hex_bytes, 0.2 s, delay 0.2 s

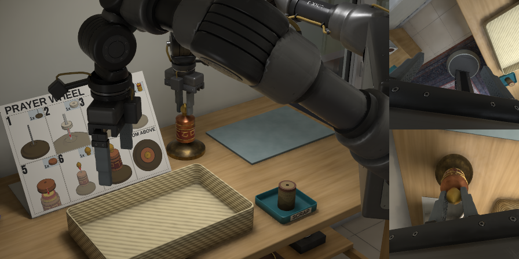R -39 841 1727, 0 100 0, 81 0 -59, 26. L -138 549 939, 0 100 0, 19 0 98, 110. Base. Camera 982, -1 47 88, 100 1 0

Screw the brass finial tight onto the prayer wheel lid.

8008008007FF7FED40FFF800800800800800800000800800800
